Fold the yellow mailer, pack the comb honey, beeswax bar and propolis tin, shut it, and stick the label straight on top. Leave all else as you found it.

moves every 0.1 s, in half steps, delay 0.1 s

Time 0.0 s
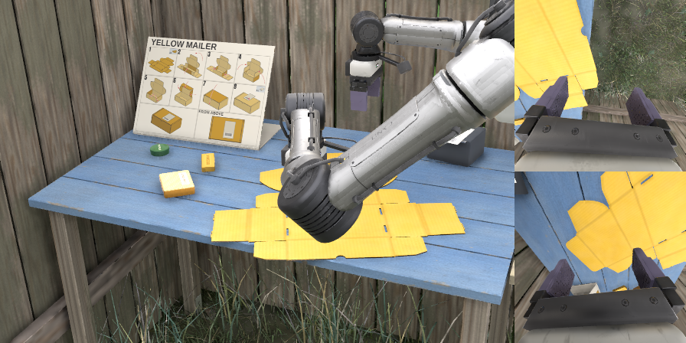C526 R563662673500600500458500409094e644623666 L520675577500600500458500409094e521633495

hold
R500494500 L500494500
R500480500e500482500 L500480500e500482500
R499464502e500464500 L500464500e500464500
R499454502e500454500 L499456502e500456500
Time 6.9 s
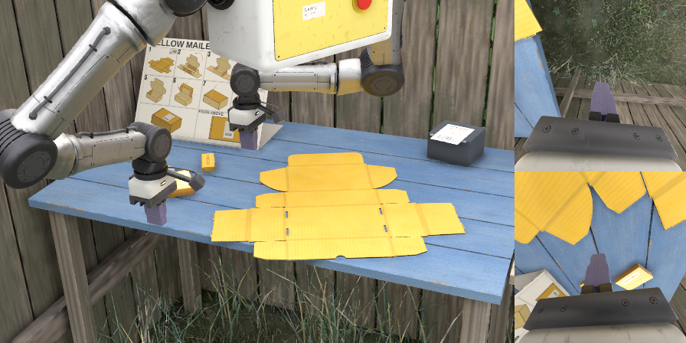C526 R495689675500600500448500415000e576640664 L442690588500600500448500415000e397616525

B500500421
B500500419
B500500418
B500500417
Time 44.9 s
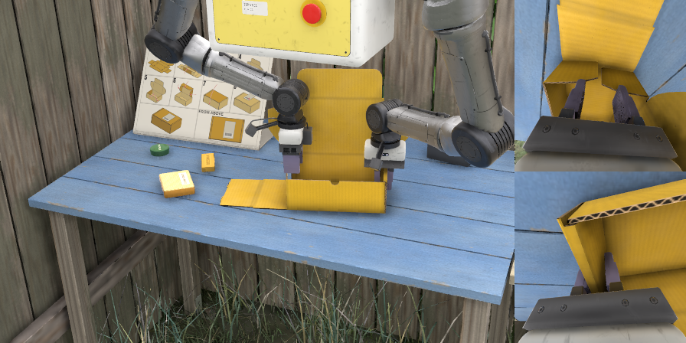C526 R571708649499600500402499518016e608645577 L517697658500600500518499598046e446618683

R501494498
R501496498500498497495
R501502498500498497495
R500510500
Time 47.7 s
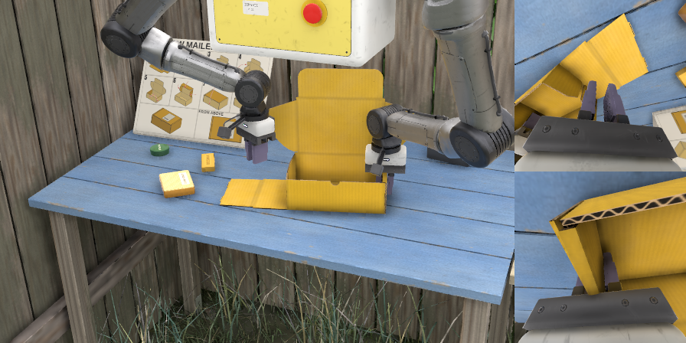C526 R572711649500600501402499518014e607645577 L492691658500600500439500579016e420610674

L417560527500428500492
L415568533500426500500
L420566532500432500500e479492481
L450540520500458500500
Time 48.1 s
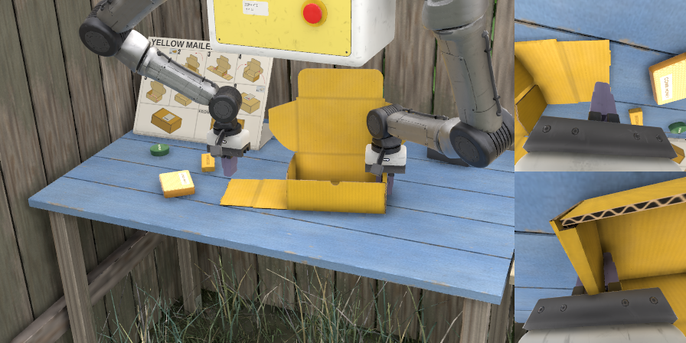C526 R572711649499600501402499518014e607645577 L475703663500600500406500535000e410607667

L482512507
L497500500
hold
hold
hold
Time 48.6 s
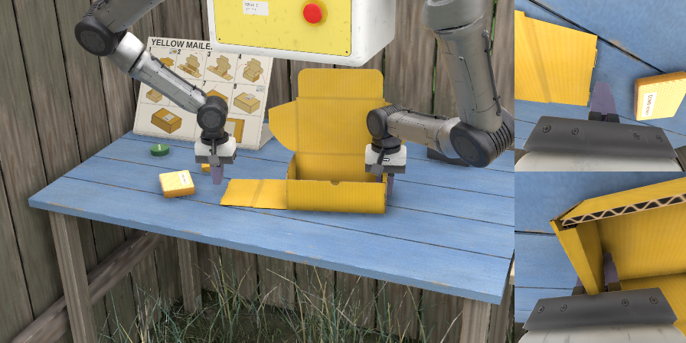C526 R572711649500600501402499518014e607645577 L469709666500600500402500517000e409606666

hold
L496498502
hold
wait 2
L502526501
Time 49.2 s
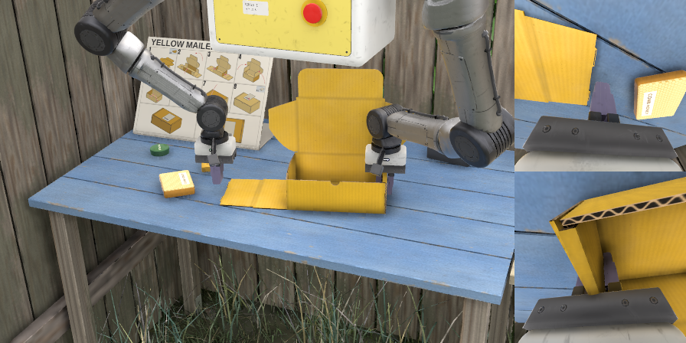C526 R572711649500600501402499518014e607645577 L469708666500600500402500517000e409606666

L503550502
L503542500
L500520500
L503508500
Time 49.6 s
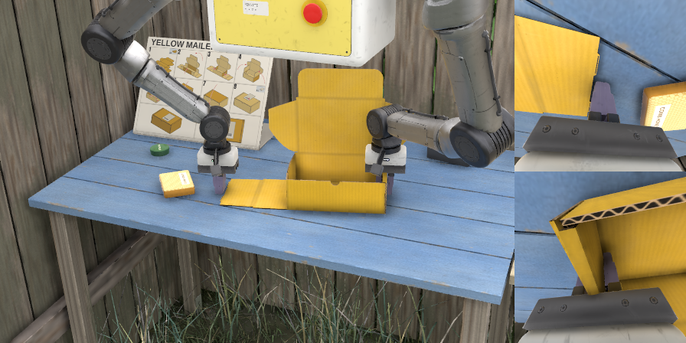C526 R572711649500600501402499517014e606645577 L470716667500600500402500517000e412611665

L507502498
L510500497
L510498497
L508492499
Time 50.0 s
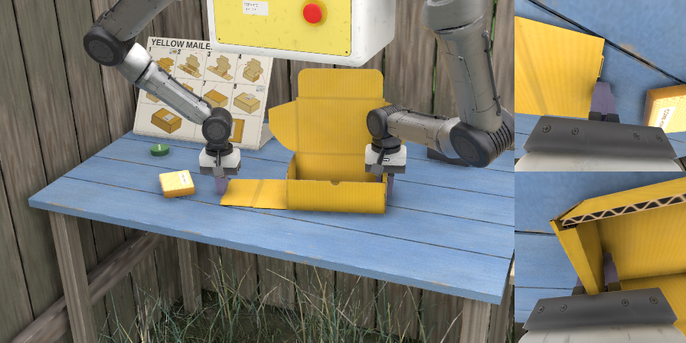C526 R572711649500600501402499517014e607645577 L471716666500600500402500517000e413612665

L510484497
L511474498
L515464496
L521452496
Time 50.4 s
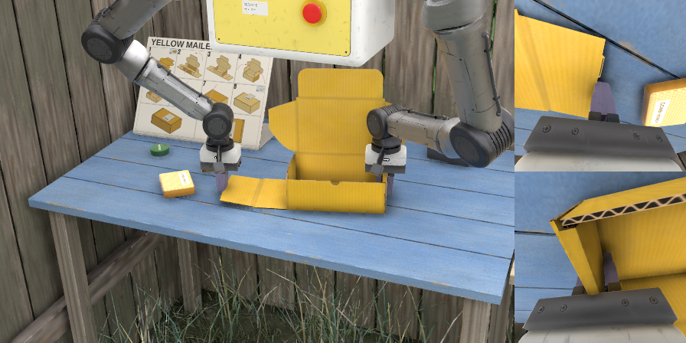C526 R572711649499600501402499517014e607645577 L472711666499600500402499518000e412610665

L528444496
L536442495
L535452494
L506494499
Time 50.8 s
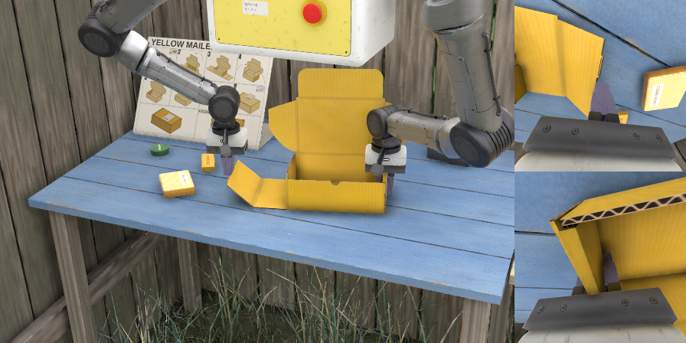C526 R572711649499600501402499517014e607645577 L477701665500600500402500518000e411607667

L472538504
L457564507e502508494
L462570507e509516494
L478556503
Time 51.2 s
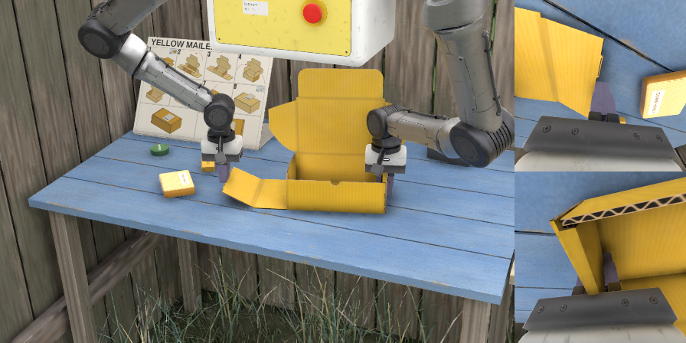C526 R572711649499600501402499517014e607645577 L472711667500600500402500518000e412609666

L490536500
L506516499
L512502497
L515490496499500492500
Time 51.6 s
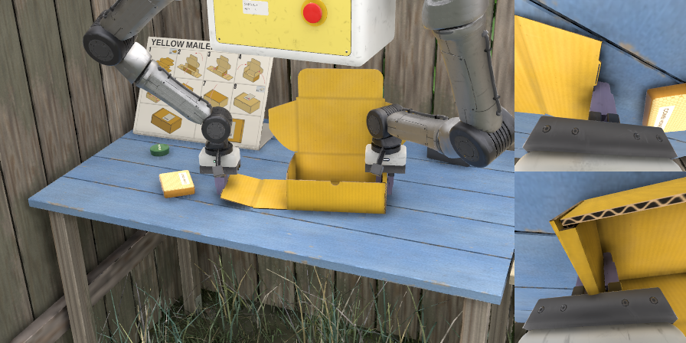C526 R572711649500600501402499517014e607645577 L471716666500600500402500517000e413612665

L515480496498500483500
L515466496497500475500
L518452496495500466510
L521446496493500462500
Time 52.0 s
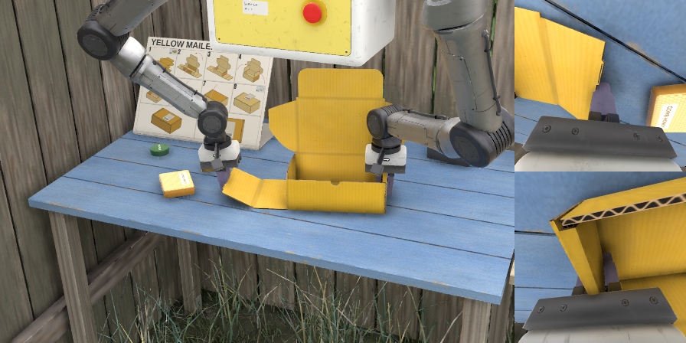C526 R572711649499600501402499517014e607645577 L475709666518598497403518517000e408606665

L521444496493500462524
L524444495494500465500
L529446495496500469534
L540448493497500475500
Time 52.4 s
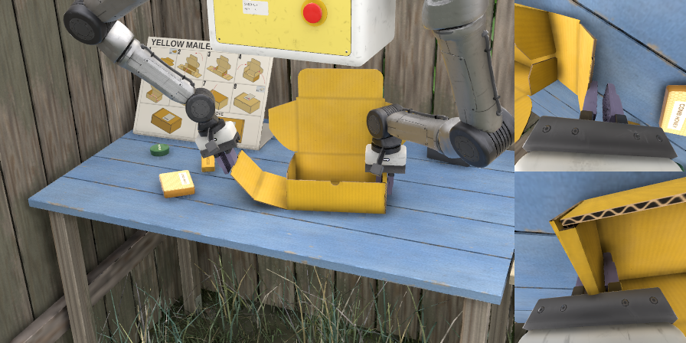C526 R572711649499600501402499517014e607645577 L480699665540592493410540516017e404599665

L549452492498500483530
L557458491499500492500
L563468490500500497526
L566482490e527534511
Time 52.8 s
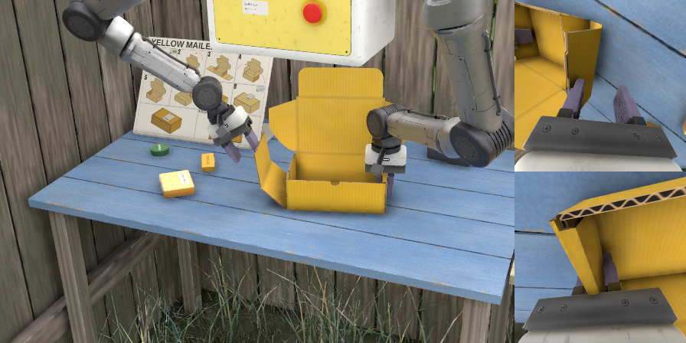C526 R572711649499600501402499517014e607645577 L491689663549587492415550515053e404597666

L564494488500500500522
L558508489
L550520490500500500520
L538528493
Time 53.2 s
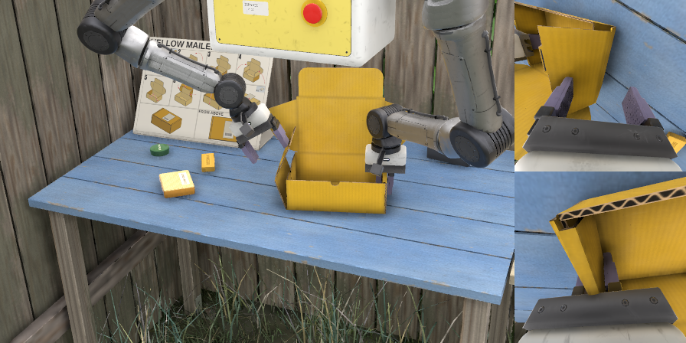C526 R572711649500600501402499517014e607645577 L506689660550586491415550515088e412608667

L526530495
L512520497
hold
hold
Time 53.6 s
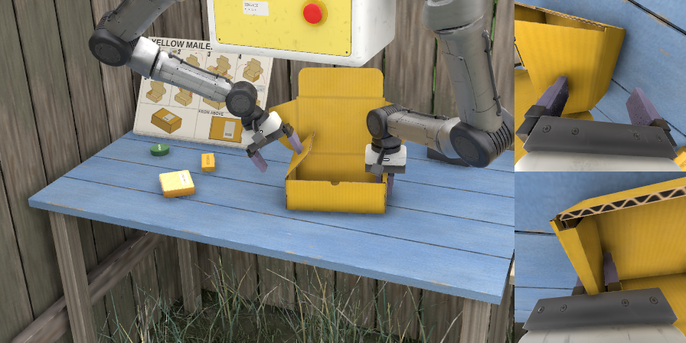C526 R572711649500600501402499517014e607645578 L510693660550586491415551515094e416613667

L509510494500500497488
L523516493499500494475
L527516491
L526510492500500500463
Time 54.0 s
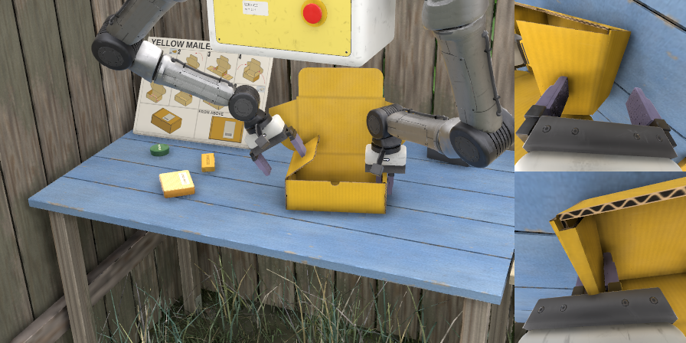C526 R572711649500600501402499517014e607645577 L513695659552585491417553515094e417615666

L522506494
L515506496501500506469
L510504497502500511500
L504504498502500517500
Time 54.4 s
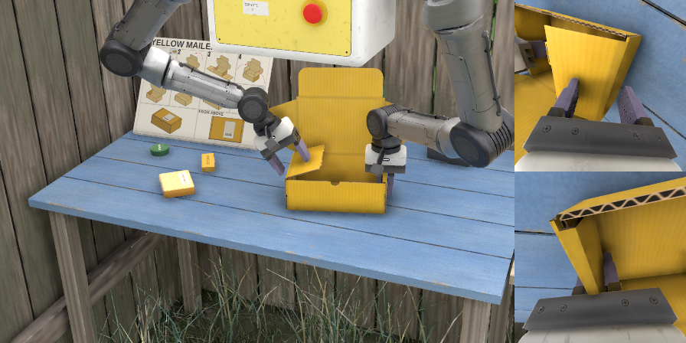C526 R572711649500600501402499517014e607645577 L518696658550586491415551515059e421619665

L500504500502500517500
L498506499502500517500
L497514500504500521500
L500524500505500526500
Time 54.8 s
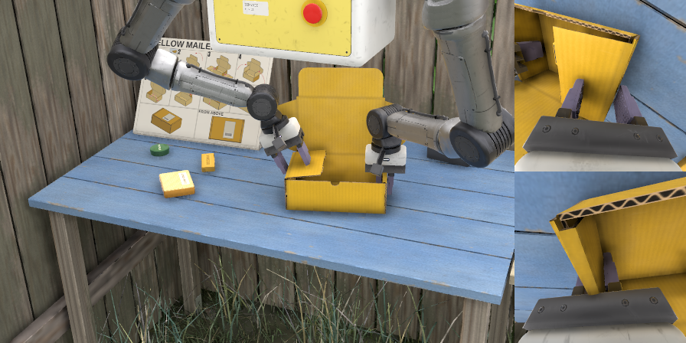C526 R572711649500600501402499517014e607645577 L519697658538592494409538516051e426623666

L500528500504500531500
L500530500506500532500e550524508
L498532499506500532500
L498532499506500532494
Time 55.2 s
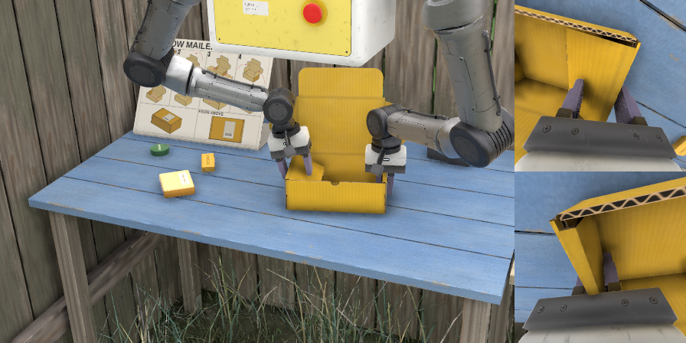C526 R572711649500600501402499517014e607645578 L520703658519598497403519517050e434627667

L494534501504500528500
L492530501503500522481
L484518501
L484506501502500504468
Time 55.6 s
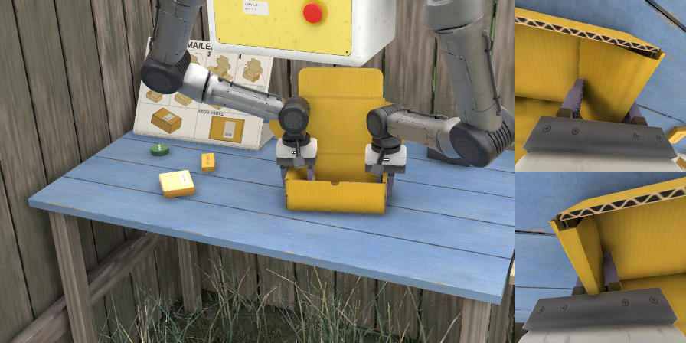C526 R572711649500600501402499517014e606645578 L519709658501600500402501517047e443631666

L482500501
L484496501500500500474
L486496502
L484496501
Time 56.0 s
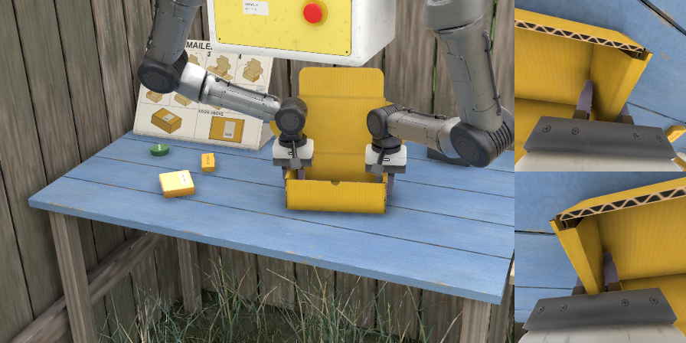C526 R572711649500600501402499517014e607645577 L517709658502600500402502517023e441631666

L486496502
L493496500
L496494499
L496494499
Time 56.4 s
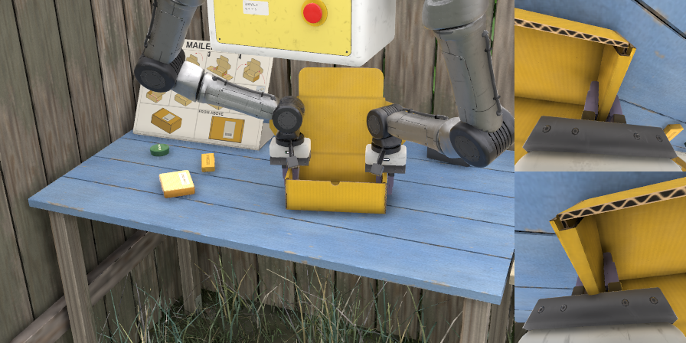C526 R572711649500600501401499517014e607645578 L515708658501600501402501517010e440630666

L496494499499500502497
L496494499
L497500500
L496506499
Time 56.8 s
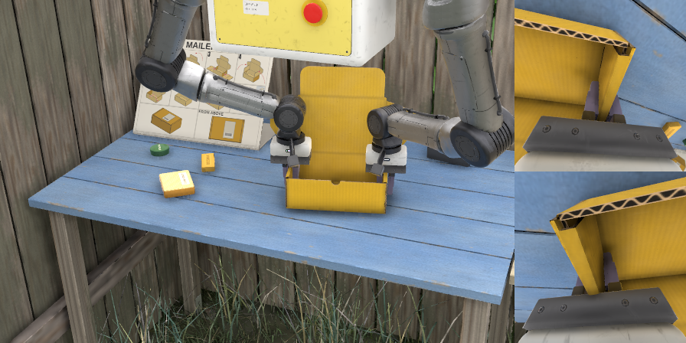C526 R572711649500600501401499517014e607645578 L515708658499600501402499517009e440630667

L497514500
L497518500
L497520500
L497526500
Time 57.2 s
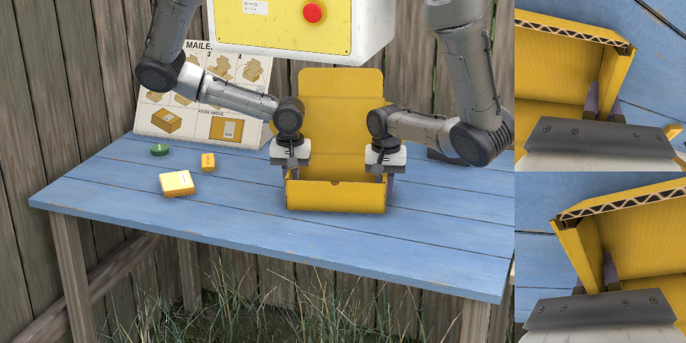C526 R572711649499600501401499517014e607645578 L515709658500600500402500517010e440630666

L498530499
L497530498500500500505
L497530498
L497532498e508506499
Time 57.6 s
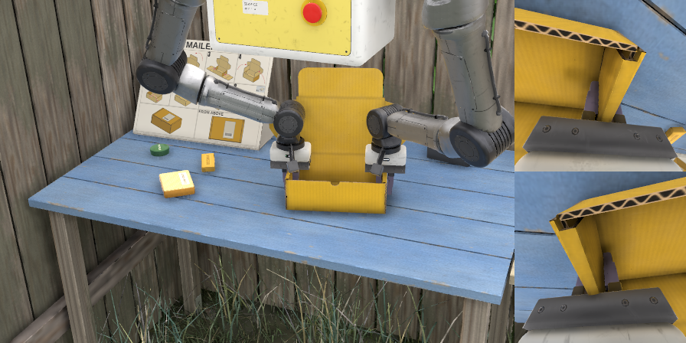C526 R572711649499600501401499517014e607645577 L515711659500600500402500517010e441631665

hold
hold
hold
hold
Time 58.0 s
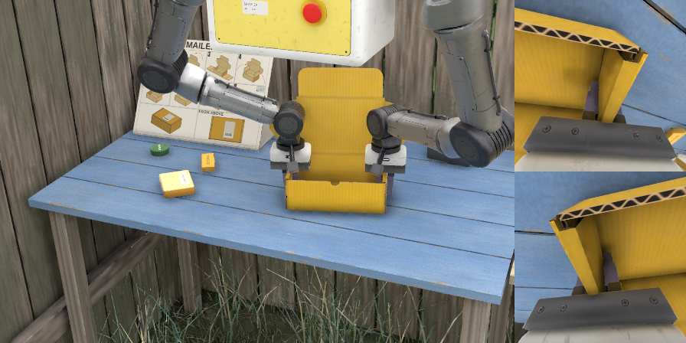C526 R572711649499600501401499517014e607645577 L515711659500600501402500517009e441631666

R499528494497500498510 L497530498498500499515
hold
hold
hold
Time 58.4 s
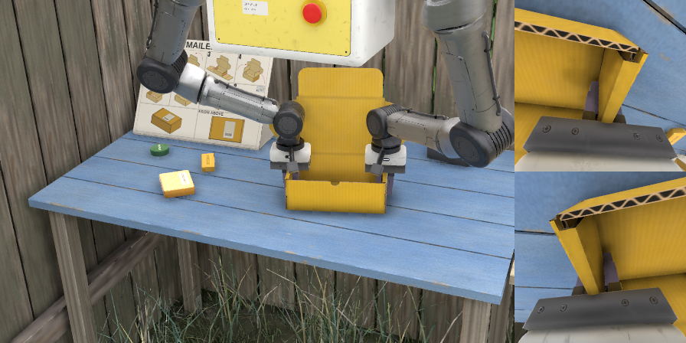C526 R572711649500600501401500517014e607645577 L515711659500600500402500517009e441631666

hold
hold
hold
L494528498500500503500
R498520493 L494518498
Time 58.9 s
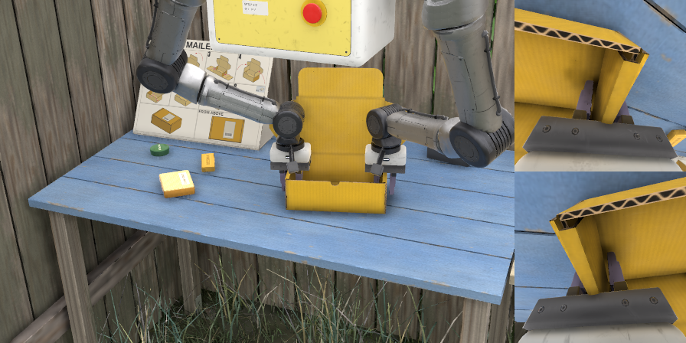C526 R572711649500600501401500517024e607645577 L516712658501600500402501517024e441631666

R498504493 L494502498
R498470493 L494466498
R498424496e526488499 L497414498
R500390503502494501500 L486386505500498500506
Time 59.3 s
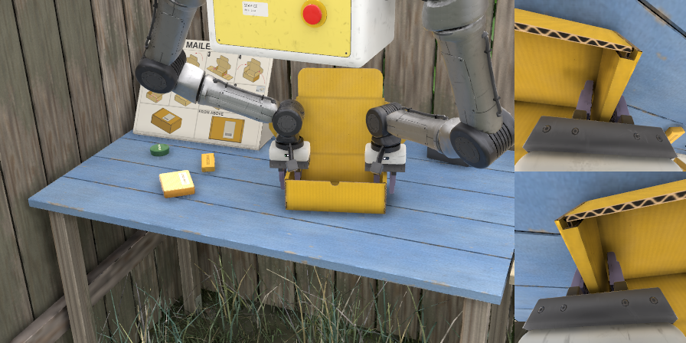C526 R571707648500600500401500517024e609645577 L515706658500600500402500517024e438629668

R506384505502484501500 L462394514500494500500
R507390500502466501503 L425424516500488500519e425436513
R511398498502442501500 L393466522500482500500e406424501
R517406501504428501504 L377494527500480500526
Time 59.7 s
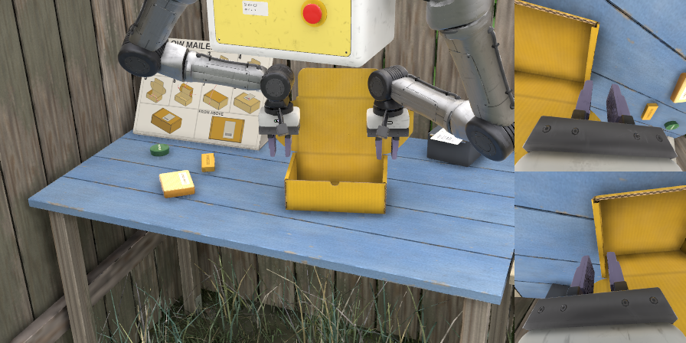C526 R572682648499600502400499499024e619639580 L504686661501600500401500511035e423615671

R520416503504422501500 L372504526499480502500
R521430506503420502500 L373512524499480502521
R522440517503420502500 L375522528500480500500
R524454531505420504504 L375530528500482500517
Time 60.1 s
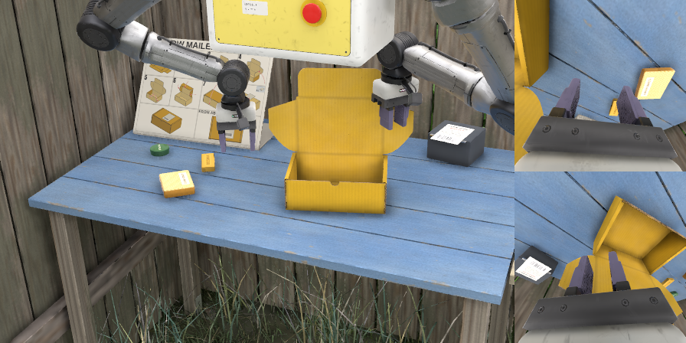C526 R576666649497600504413499450028e629632585 L480687666500600500400500498065e408602668

R526470545504420505500 L377536527500482500500
R530486560502422504500 L379538526500480500516
R531494571502422504500 L379540526500480500500
R525498559502440504500 L406530521502486501500
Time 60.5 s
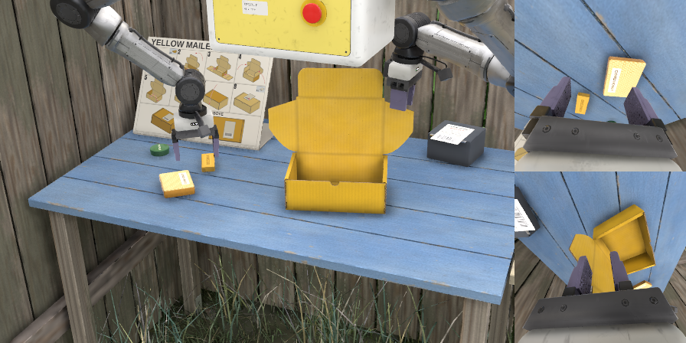C526 R583659660492600503463499407032e638619596 L450695673500600500402500481094e397586664

R514500528503470502500 L453514509
L493504500500498500500
R500504497500500500500 L502502497
R500502500
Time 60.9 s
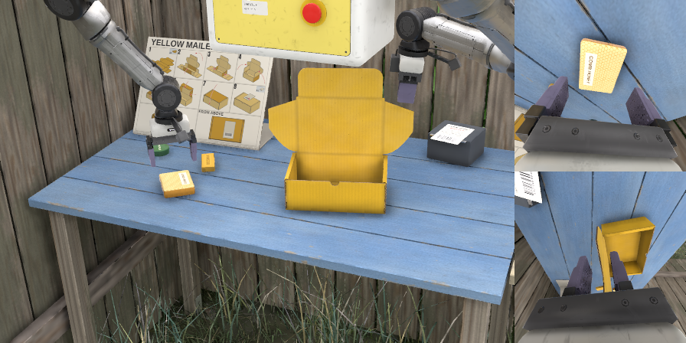C526 R586659665490599502483500401032e638617599 L441698675500600500403500477094e396584663

L502518501
L506548499
L507570498e525556504
L504574498
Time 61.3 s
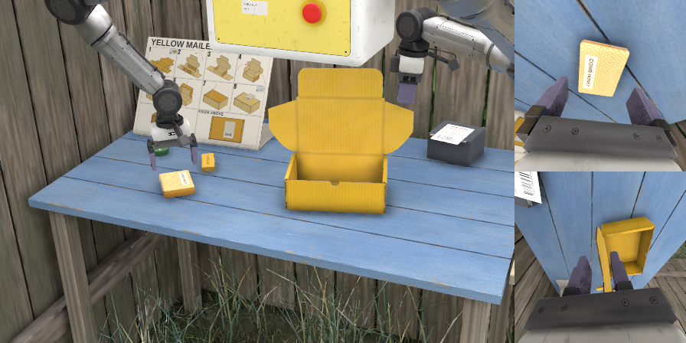C526 R585659666490599502483500402032e638617599 L441702676500600500403500477094e397588663

L500560503500500500497
L500538500
L500518500
L500504500500500500497
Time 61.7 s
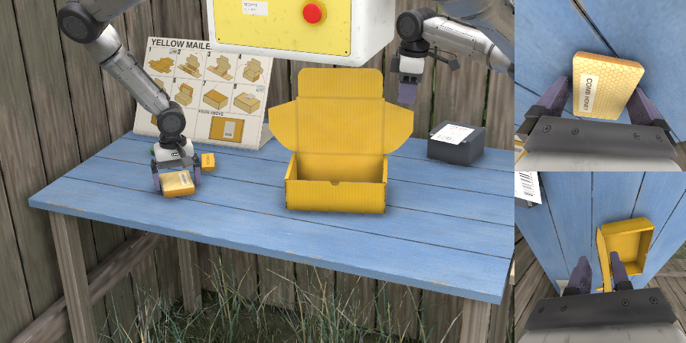C526 R586659666490599502483500402032e638617599 L442715676500600500403500476091e402598663

L500500500
L500500500500500500497
hold
L500500500500500500497
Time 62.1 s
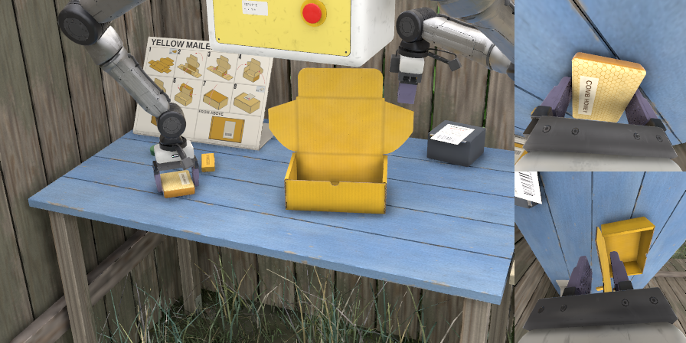C526 R585659666490599502483500402032e638617599 L442715676500600500403500476085e402599663

hold
L500500500500500500497
hold
L500500500500500500497
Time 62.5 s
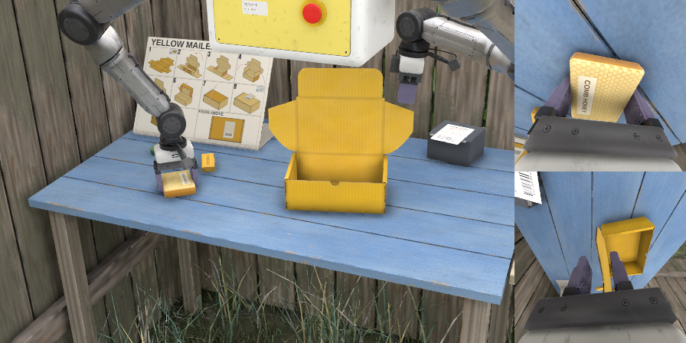C526 R586659666490599502483500402032e638617599 L442715676500600500403500476080e402599663

hold
hold
L502502501
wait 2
L502482501
L506458499
L516426495500502500500
L534406488500504500500
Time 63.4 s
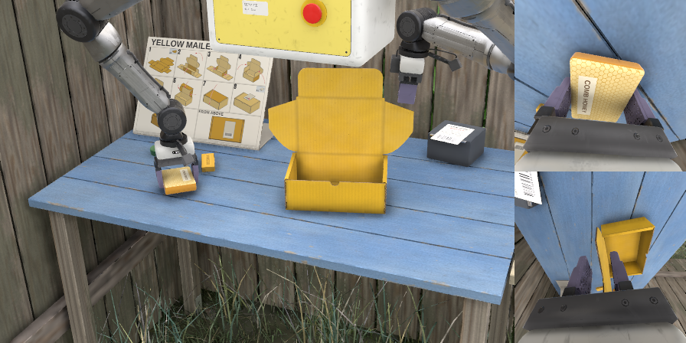C526 R586659666490599502483500402032e638617599 L442711675500600500403500477080e401596663

L570420478500510500500
L601448466500514500500
L617464461500516500500
L617466461500518500500
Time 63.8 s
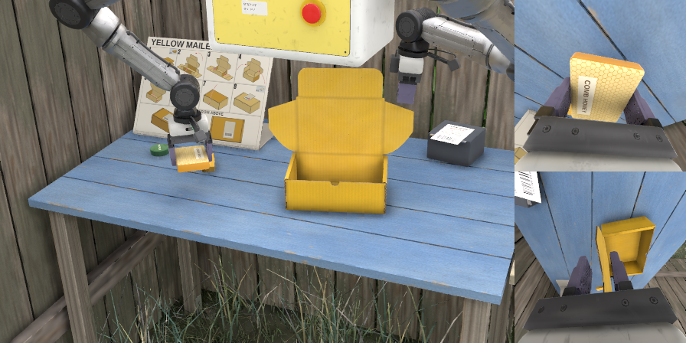C526 R586659666490599502483500402032e638617599 L459694669500600500401500485080e400594665

L613466463500516500500e546562515
L617470466500516500500e558568519
L620478471498514499500e571576519
L624486479498512499500e585582517
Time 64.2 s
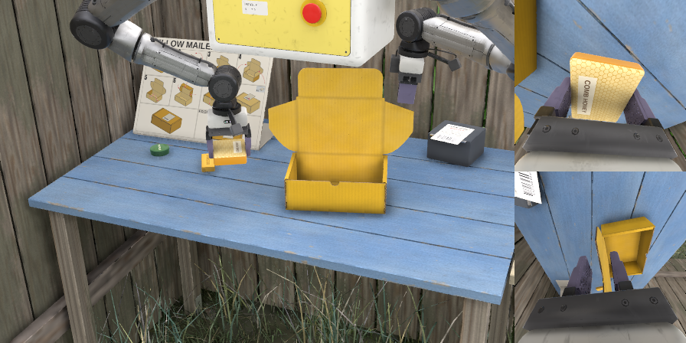C526 R585659666490599502483500402032e638617599 L484687661500600500400500497080e413609668

L625494484500512500500e596580515
L625498487501510498500e606574513
L625500487501510498500e613566510
L625500487500510500500e618558510
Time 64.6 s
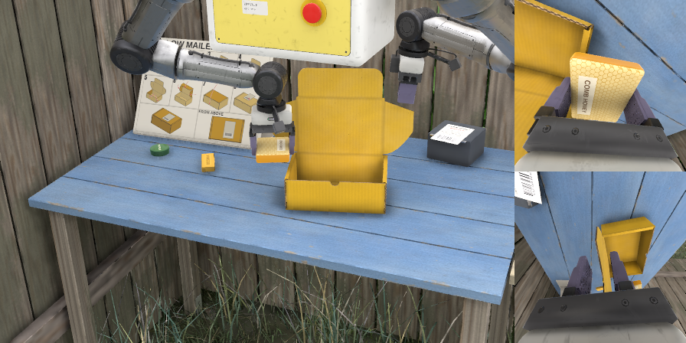C526 R586659666490599502483500402032e638617599 L511686657500600500400500505080e435625670

L625498487500510500500e621548506
L625498487500510500500e622538502
L624502489500510500500e622528498
L618512490500510500500e618520494
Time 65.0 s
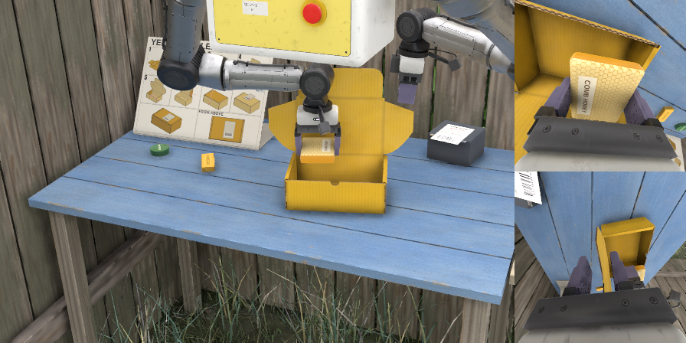C526 R586659666490599502483500402032e638617599 L535686654500600500401500512080e456632671

L590548491500508497500e589518482
L555588494e557522471
L520614497e534522465
L503616500500500500500
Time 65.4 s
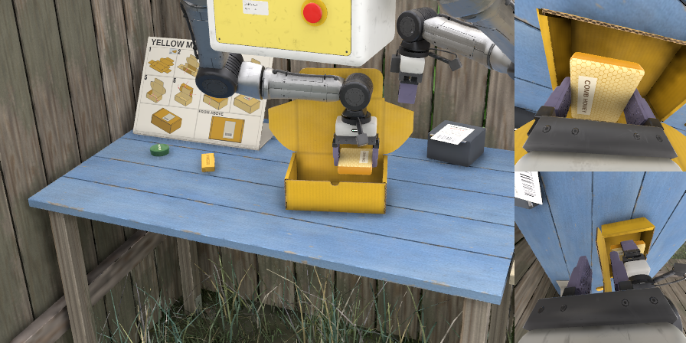C526 R586659666490599502483500402032e638617599 L555697652500600500402500517080e476637667

L496582502
L494542501500500500510
L494516501
L497504500
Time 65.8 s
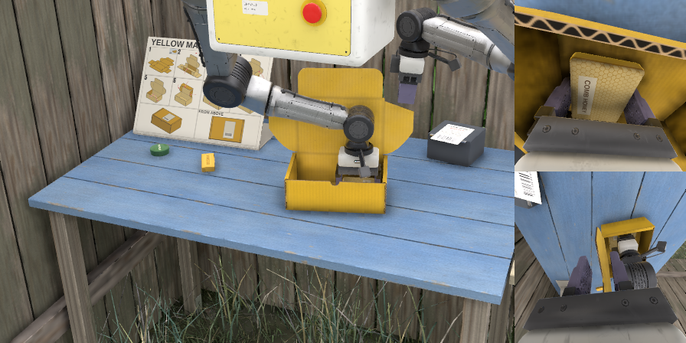C526 R586659666490599502483500402032e638617599 L556714652500600500402500517080e480640661

hold
L498492499
L500448500
L499400502e476482535
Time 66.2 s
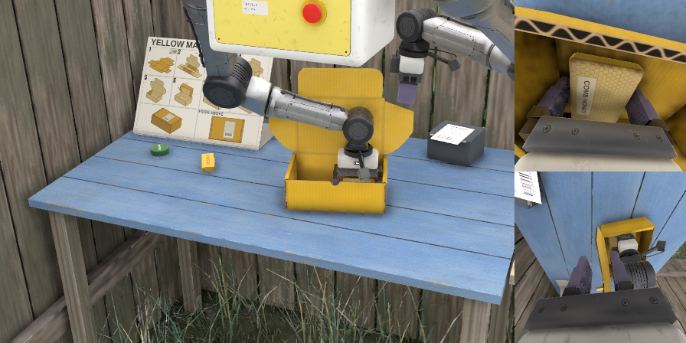C526 R586659666490599502483500402032e638617599 L556713652500600500402500517090e478639662

L489380504e471476541
L471386505500498500497e461476538
L432424506500496500500e431480528
L396462509500496500500e398480518
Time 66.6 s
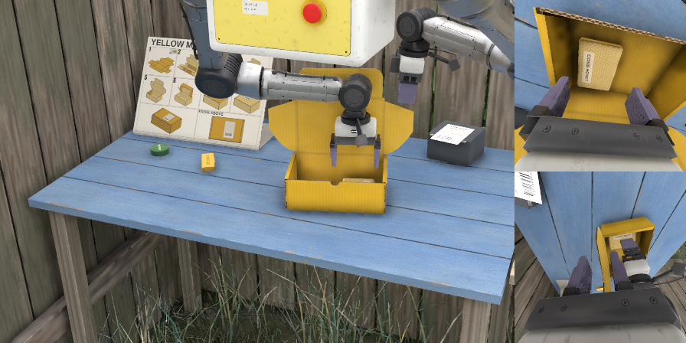C526 R586659666490599502483500402032e638617599 L553691653500600500401500517090e473636668

L376486511499494502500e380474509
L372496513499492502497e378466502
L375502513500492500500e377458497
L374502510500494500497e379450494
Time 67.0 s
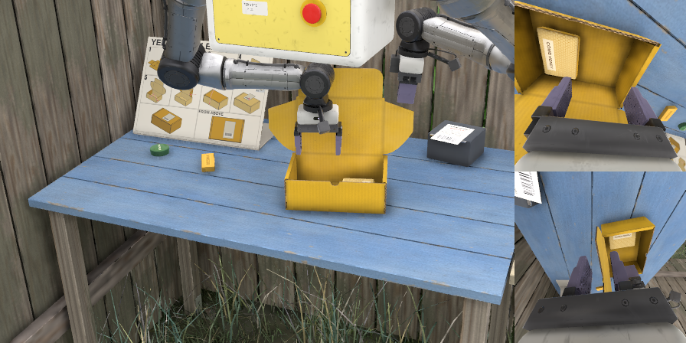C526 R586659666490599502483500402032e638617599 L525686656500600500401500512084e442628671

L373500512500494500500e386440491
L375500516500494500497
L377504522499494502500
L383506532499492502497
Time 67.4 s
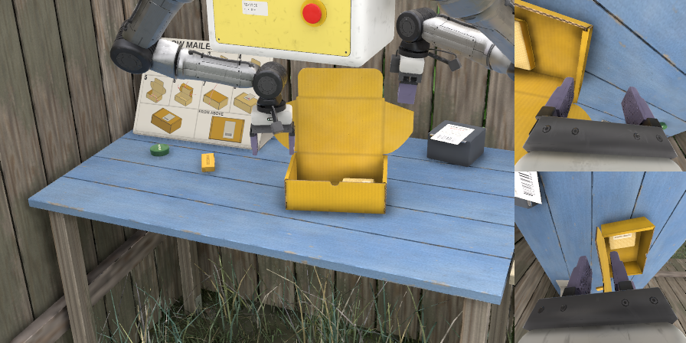C526 R585659666490599502483500402032e638617599 L502686659501600500400501508078e423617670

L401512558500492500500
L420520585502492501497
L434526603502492501500
L439526607500492500500e491464516
